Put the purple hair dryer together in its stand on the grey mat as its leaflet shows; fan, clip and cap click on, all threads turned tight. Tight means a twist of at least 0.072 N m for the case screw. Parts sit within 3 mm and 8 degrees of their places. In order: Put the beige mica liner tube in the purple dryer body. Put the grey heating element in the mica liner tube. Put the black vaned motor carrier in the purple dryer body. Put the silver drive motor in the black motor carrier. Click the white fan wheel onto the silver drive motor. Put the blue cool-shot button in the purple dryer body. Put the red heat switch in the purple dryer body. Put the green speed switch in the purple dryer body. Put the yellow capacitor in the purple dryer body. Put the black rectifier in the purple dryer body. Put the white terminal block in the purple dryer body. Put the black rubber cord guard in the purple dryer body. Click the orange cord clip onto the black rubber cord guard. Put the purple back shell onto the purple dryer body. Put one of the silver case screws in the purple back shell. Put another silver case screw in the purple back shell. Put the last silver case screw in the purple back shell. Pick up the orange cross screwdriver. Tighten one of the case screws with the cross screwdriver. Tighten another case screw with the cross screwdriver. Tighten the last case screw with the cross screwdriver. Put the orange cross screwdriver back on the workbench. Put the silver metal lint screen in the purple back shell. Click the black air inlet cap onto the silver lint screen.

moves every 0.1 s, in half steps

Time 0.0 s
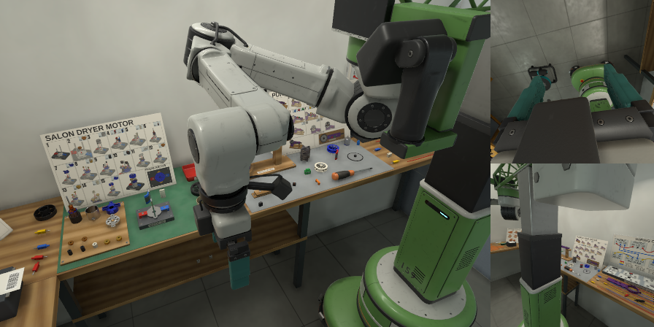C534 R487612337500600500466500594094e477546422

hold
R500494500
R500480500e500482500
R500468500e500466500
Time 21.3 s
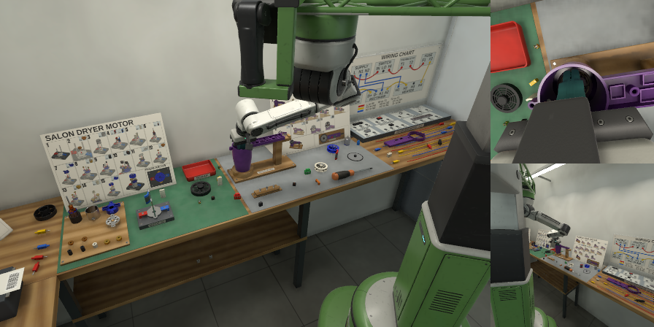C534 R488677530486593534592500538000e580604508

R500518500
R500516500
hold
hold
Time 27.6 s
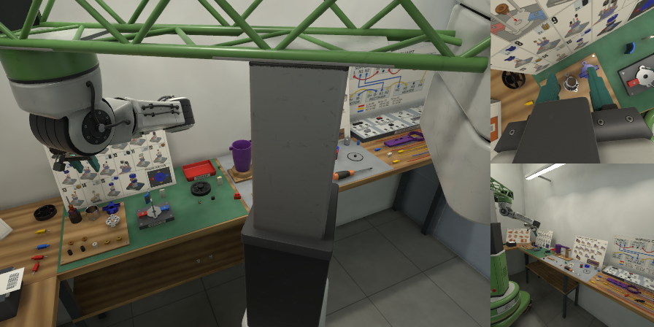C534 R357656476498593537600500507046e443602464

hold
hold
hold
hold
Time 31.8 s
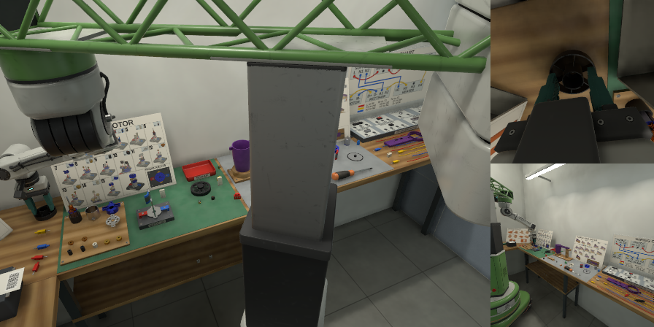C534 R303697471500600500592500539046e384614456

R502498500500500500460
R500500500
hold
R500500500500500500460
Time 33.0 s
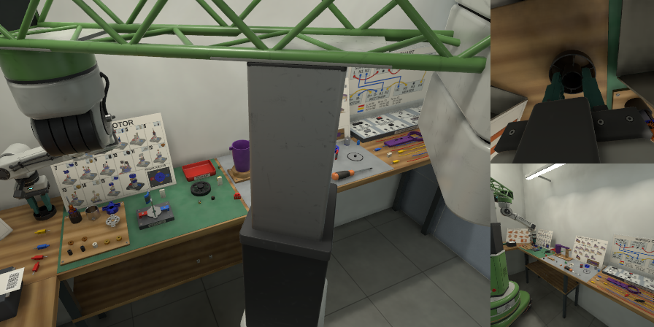C534 R303696471500600500592500538031e384614456

R500422484500504500500e517466526
R499412472e516468524
R499406462498504500500e512468522
R499406458498506498500
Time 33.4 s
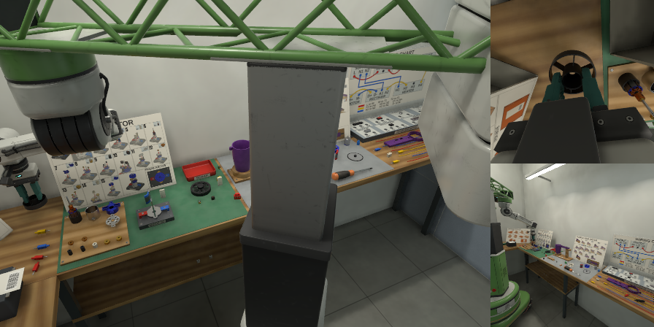C534 R303678466499600500593501536031e388607462

R499408452500506498500
R497410448500504500500
R497414446498504500500e496468512
R497420448498504498500
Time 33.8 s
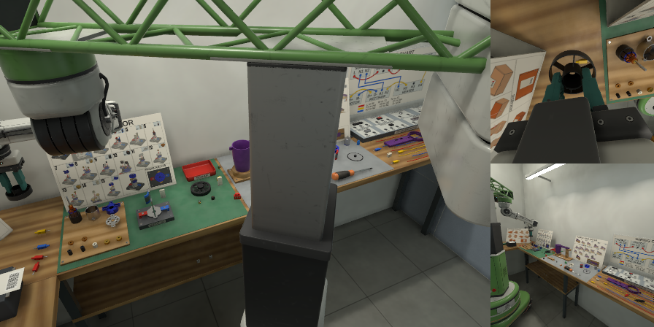C534 R302659455499600500595501532031e388601464

R497440452500504498500
R497464464
R500490480
R500506494
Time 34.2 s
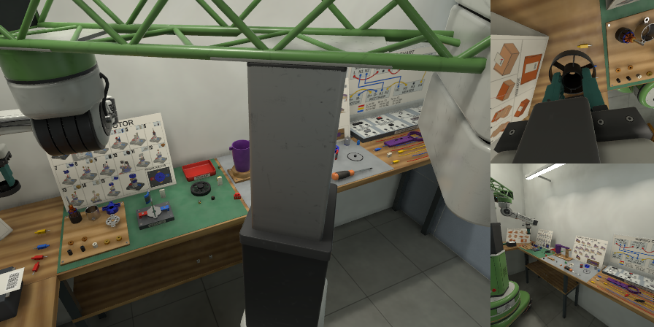C534 R302651448500600500595500531031e386598465

R500510498
hold
hold
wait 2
B498498500
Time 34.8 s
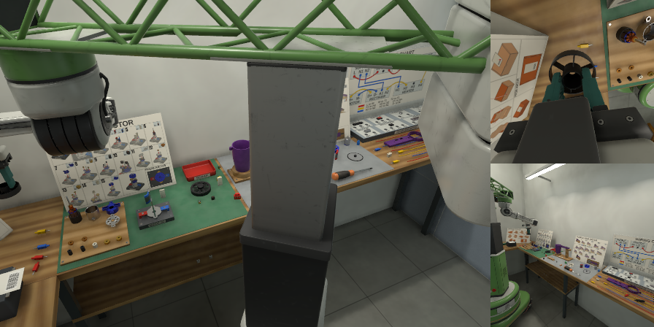C534 R302652448500600500595500531031e386599464

B494495499
B491492498
B488489498
B485487499
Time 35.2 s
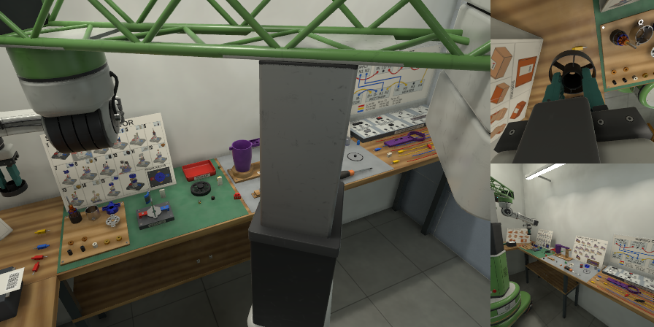C534 R307652451500600500595500530031e391599467

B482484498
B479482497
B477479497
B475477497
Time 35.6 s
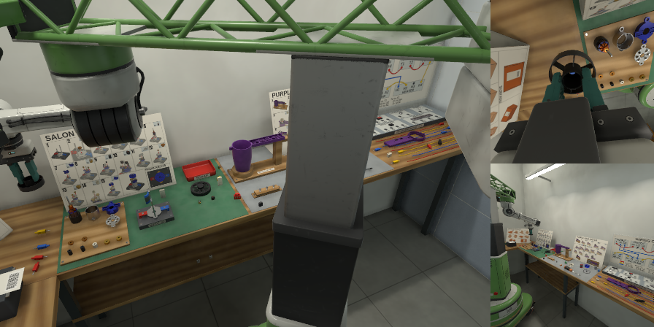C534 R318652457500600500595500530031e403599473

B472475496
B469473496
B467471496
B465469495
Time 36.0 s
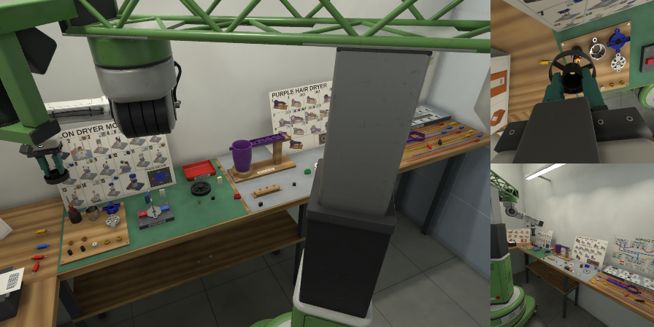C534 R336652466500600500596500529031e420599481

B464468495
B462466495
B460465495
B459464495
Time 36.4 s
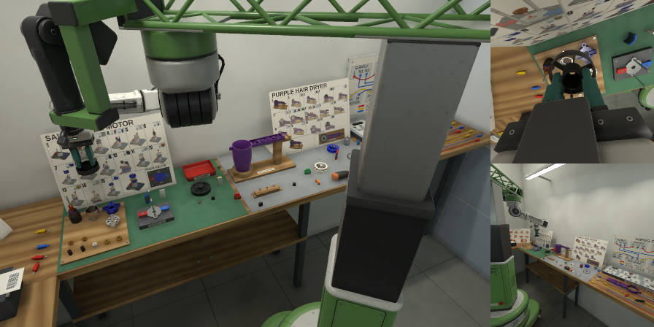C534 R358652478500600500596500527031e443599492

B459463495
B458463495
B457463494
R502498500 B457462494
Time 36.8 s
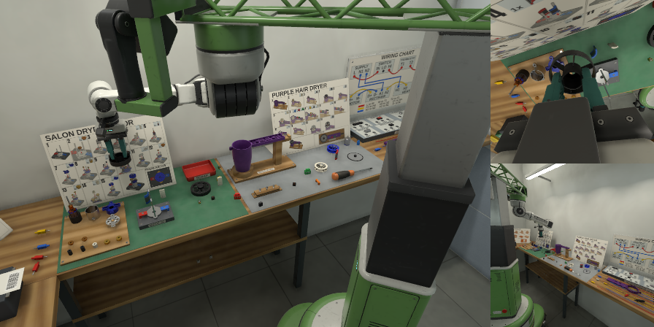C534 R383652491500600500597500525031e468599503

B457462494
B457462494
B458462495
R500500500 B458463495
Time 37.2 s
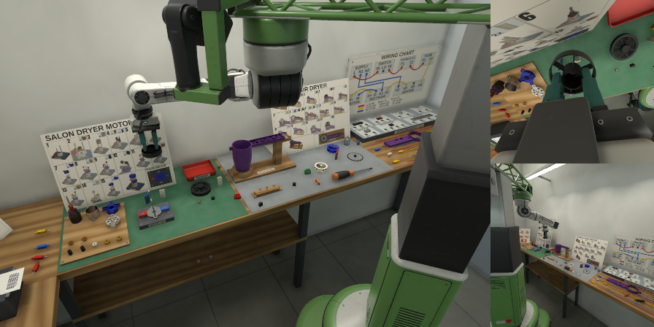C534 R408652503500600500597500524031e493599514

B459464494
B460465495
B461466495
B463467495
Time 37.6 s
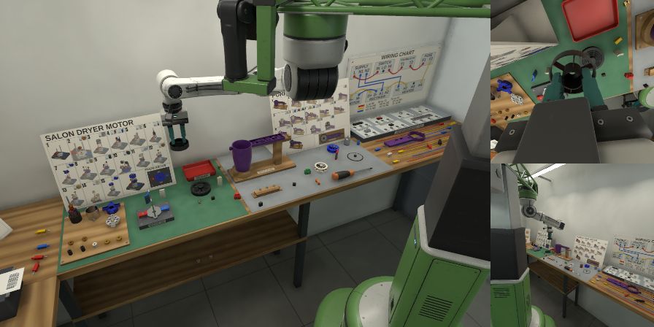C534 R432652514500600500598500522031e517599524

B465469496
B467470496
B468472495
B470474496
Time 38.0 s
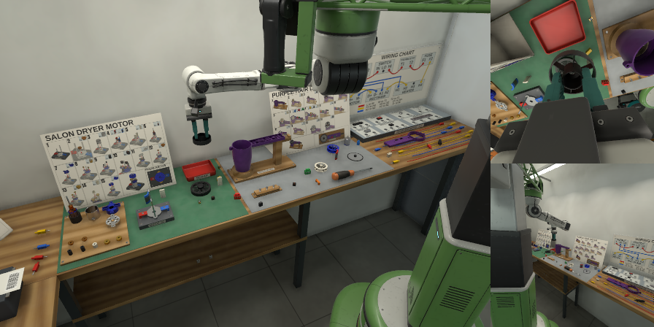C534 R453652524500600500598500521031e538599532

B473476497
B476478497
B479481497
B481483497
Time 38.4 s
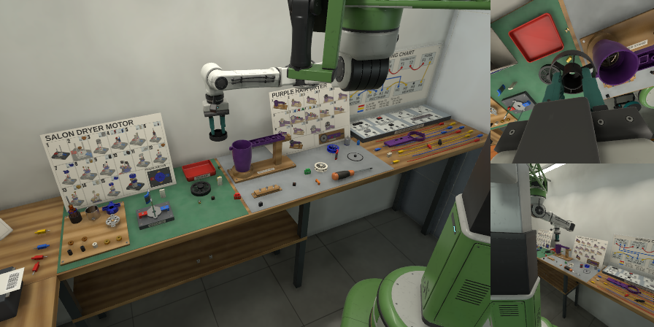C534 R468652530500600500598500520031e553599537

B484486498
B487488499
B490491498
B493494499
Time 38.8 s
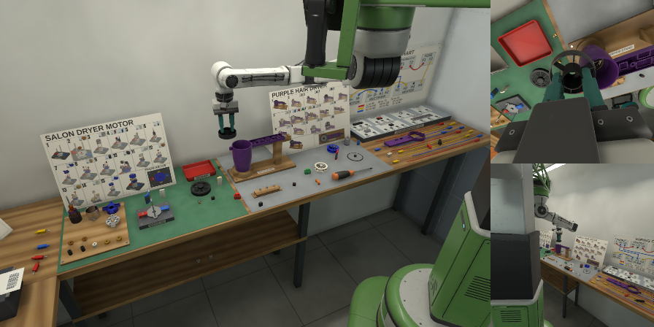C534 R476652534500600500598500519031e561599540

B495496500
B496498497
B489496485
B478492472
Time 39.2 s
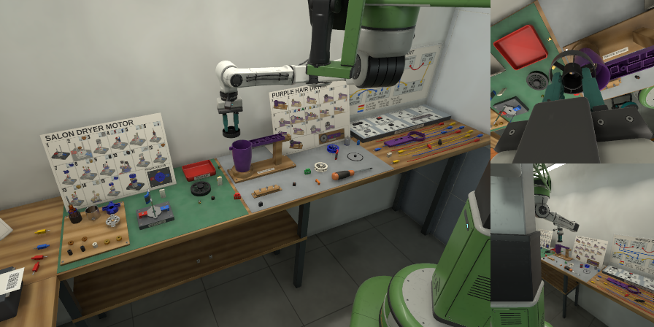C534 R481652537501600500598499517031e567599543

B474491468
B481494476
hold
hold
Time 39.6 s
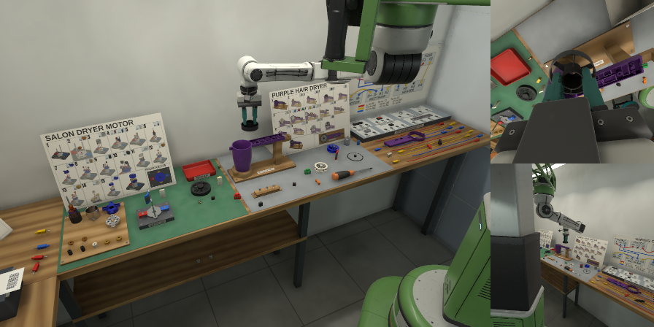C534 R498652548500600500599500511031e584599547

hold
hold
hold
hold
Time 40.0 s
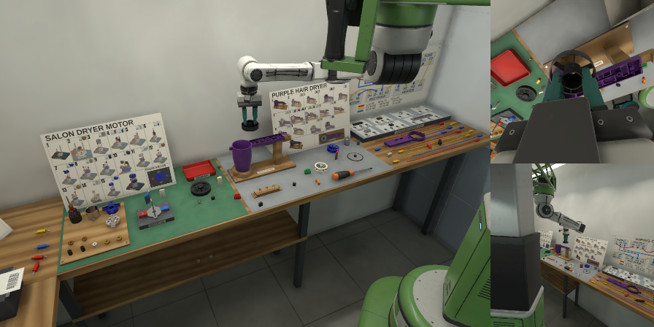C534 R499652549500600500599500510031e584599548

R494490484
R487482466500498500500
R477486444
R471498431500498500500
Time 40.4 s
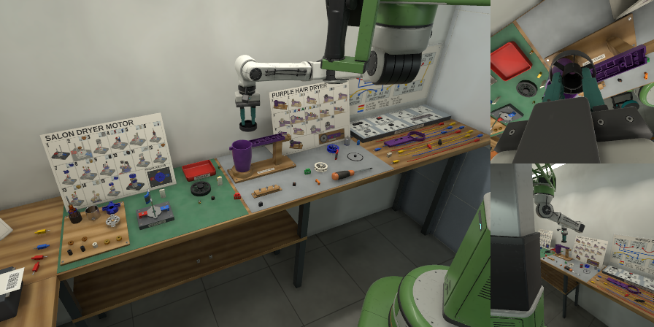C534 R496650542500600500599500511031e581599547

R468510425500496500500e462510489
R473516431e466510489
R479520448e474512489
R487524468500498500500
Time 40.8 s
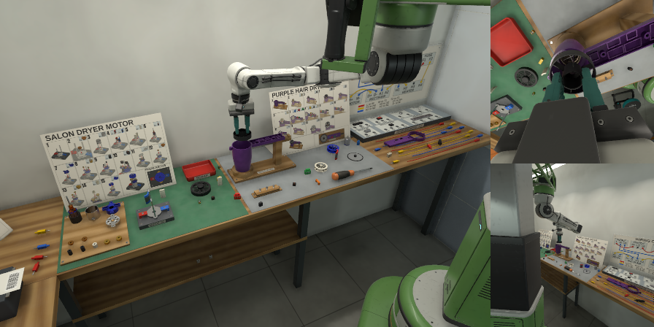C534 R490653528500600500599500513031e574601545

R496522486
R498516496
R500508500
hold
